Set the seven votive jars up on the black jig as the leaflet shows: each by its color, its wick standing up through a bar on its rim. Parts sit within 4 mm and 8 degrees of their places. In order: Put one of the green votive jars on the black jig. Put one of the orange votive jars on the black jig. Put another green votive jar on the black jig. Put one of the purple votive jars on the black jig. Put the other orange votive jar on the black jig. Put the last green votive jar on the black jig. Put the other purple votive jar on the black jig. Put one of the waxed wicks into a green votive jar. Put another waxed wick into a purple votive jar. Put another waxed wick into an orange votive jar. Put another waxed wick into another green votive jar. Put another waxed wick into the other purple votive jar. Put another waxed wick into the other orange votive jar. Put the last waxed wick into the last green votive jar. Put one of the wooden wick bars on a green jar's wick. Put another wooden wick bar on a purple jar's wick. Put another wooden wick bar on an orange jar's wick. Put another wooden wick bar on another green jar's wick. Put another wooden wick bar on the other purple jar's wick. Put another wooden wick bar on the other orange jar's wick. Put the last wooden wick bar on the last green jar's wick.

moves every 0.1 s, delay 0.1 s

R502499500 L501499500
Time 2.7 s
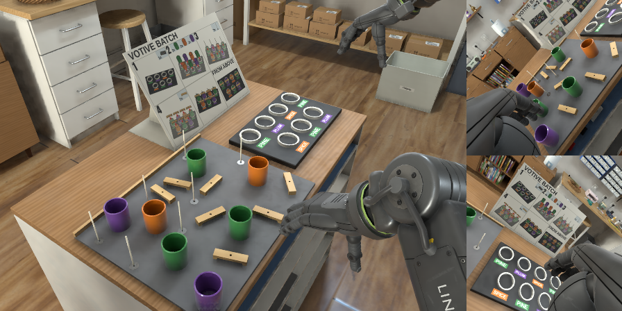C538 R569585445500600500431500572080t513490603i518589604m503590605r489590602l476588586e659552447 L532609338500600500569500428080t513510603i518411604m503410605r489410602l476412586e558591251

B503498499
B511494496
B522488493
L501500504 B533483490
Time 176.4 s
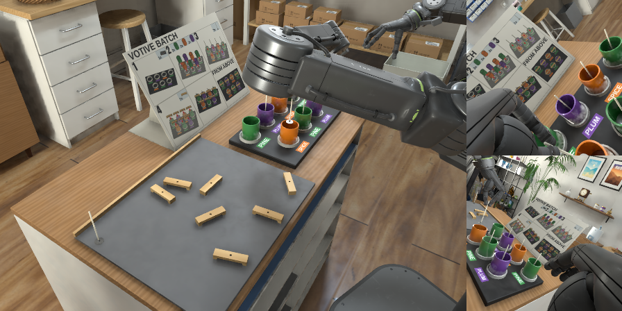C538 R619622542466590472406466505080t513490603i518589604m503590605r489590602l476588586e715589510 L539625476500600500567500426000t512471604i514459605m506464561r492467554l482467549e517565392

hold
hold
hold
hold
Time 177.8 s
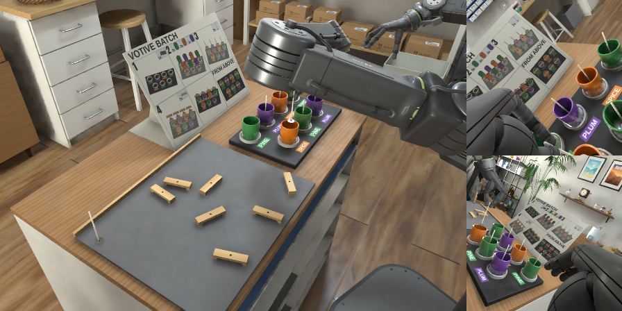C538 R619622542466590472406466505080t513490603i518589604m503590605r489590602l476588586e715589510 L540626477500600500567500426000t512471604i514458605m506464561r492467554l482467549e518563395

L499527499
L499530499
L500529499
L500524498e499510506
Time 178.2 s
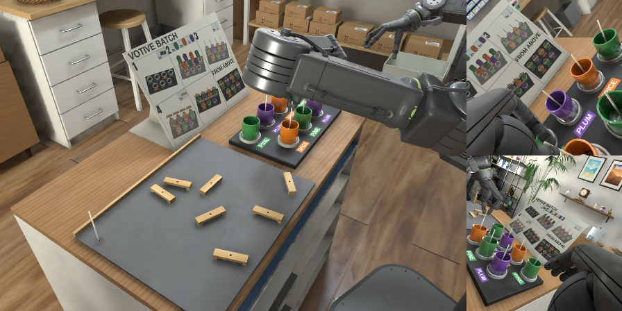C538 R619622542466590472406466505080t513490603i518589604m503590605r489590602l476588586e715589510 L540634477500600500567500426000t512471604i514458605m506464561r492467554l482467549e517567396

L500519498
L500513499
L500508499
L500504499
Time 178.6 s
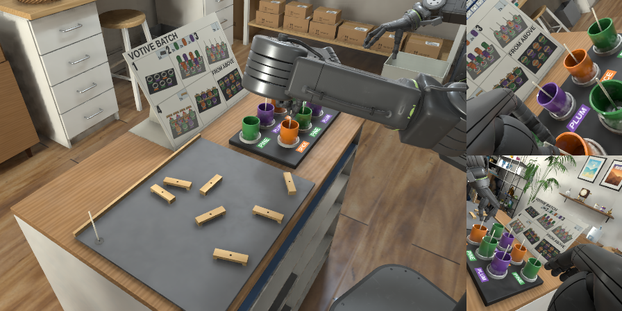C538 R619622542466590472406466505080t513490603i518589604m503590605r489590602l476588586e715589510 L540641477500600500567500426000t512471604i514458605m506464561r492467554l482467549e517570398

hold
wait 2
Lt500499500
Lt500501500
Li500499500
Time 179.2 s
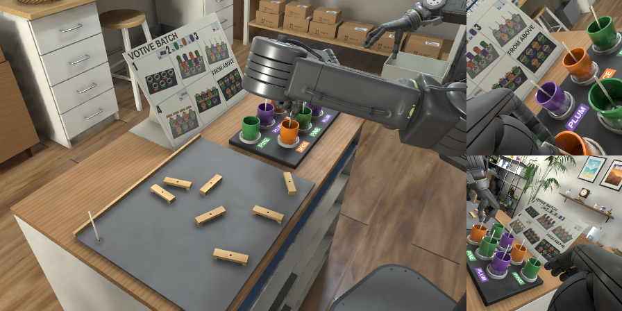C538 R619622542466590472406466505080t513490603i518589604m503590605r489590602l476588586e715589510 L540641477500600500567500426000t512471604i514458605m506464561r492467554l482467549e517571398

Lt500502500i500498501
Lt500502500i499496501
Lt500503500i499495501
Lt500508500i498487500r500500501
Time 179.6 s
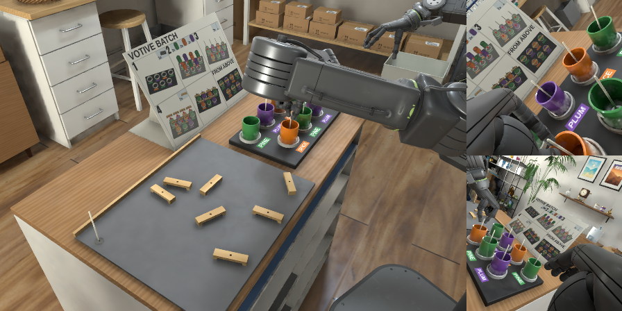C538 R619622542466590472406466505080t513490603i518589604m503590605r489590602l476588586e715589510 L540641477500600500567500426001t512474605i514456606m506464561r492467554l482467549e517571398

Lt501512500i499483500m500500501l500500501
Lt500511500i499485500
Lt500506500i500491500
Lt500501500
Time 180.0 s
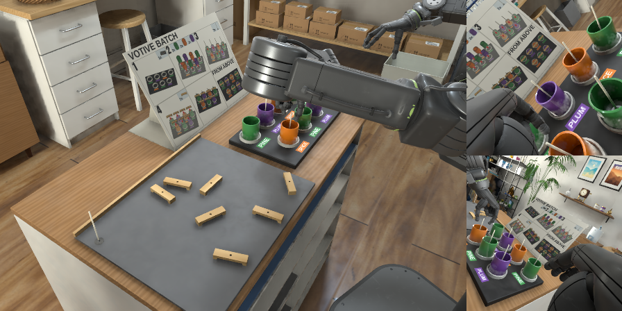C538 R619622542466590472406466505080t513490603i518589604m503590605r489590602l476588586e715589510 L540641477500600500567500426021t512485605i513439606m506464562r492467555l482467550e517571398

Lt500498500
hold
hold
L500497499
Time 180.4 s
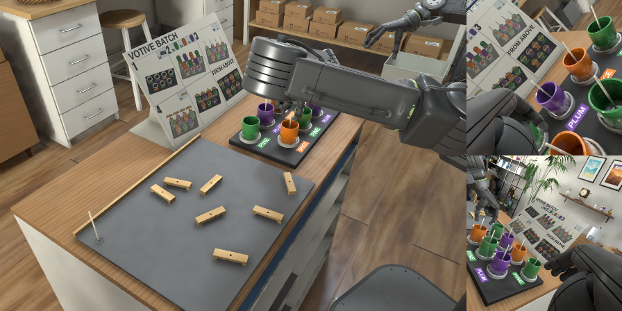C538 R619622542466590472406466505080t513490603i518589604m503590605r489590602l476588586e715589510 L540641477500600500567500426021t512484605i513437606m506464562r492467555l482467550e517571398

L500493499
L500485499
L500477498
L495474494500499500500
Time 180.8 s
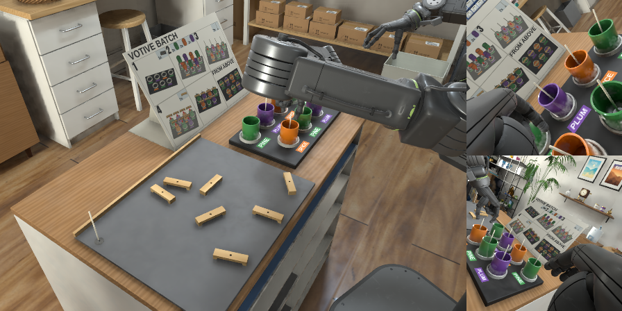C538 R619622542466590472406466505080t513490603i518589604m503590605r489590602l476588586e715589510 L539639477500600500567500426021t512484605i513437606m506464562r492467555l482467550e517570398

L486476488500498500500
L475482478499495500500e498494471
L463487469499493500500e497499459
L455491462500491500500e497506449
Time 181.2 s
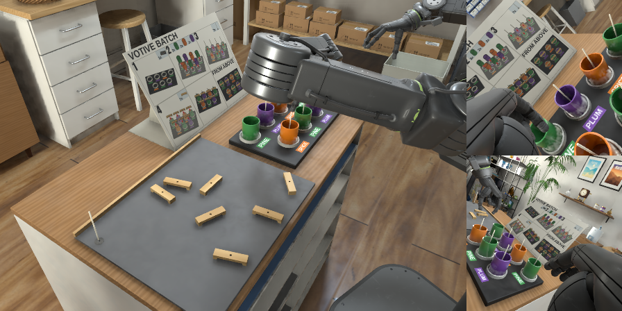C538 R619622542466590471406466505080t513490603i518589604m503590605r489590602l476588586e715589510 L534631472500600500569500428021t512484605i513437606m506464562r492467555l482467550e516567391

L451493458500490500500e499511446
L449495456500489501500e502513447
L449496456500489501500
L449497456500489501500
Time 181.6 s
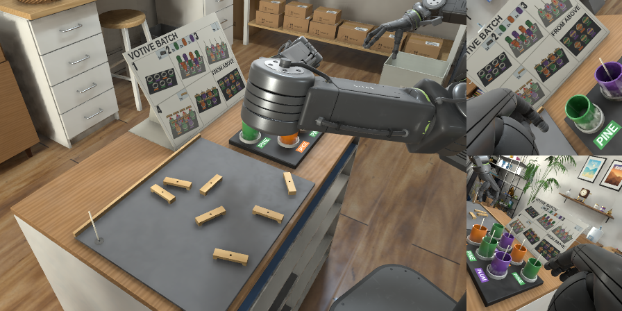C538 R619622542466590472406466505080t513490603i518589604m503590605r489590602l476588586e715589510 L517629459500600500577500436021t512484605i513437606m506464562r492467555l482467550e516570373

L449498456499490500500
L448499456499490500500
L448499456499490501500
L449499457500489501500
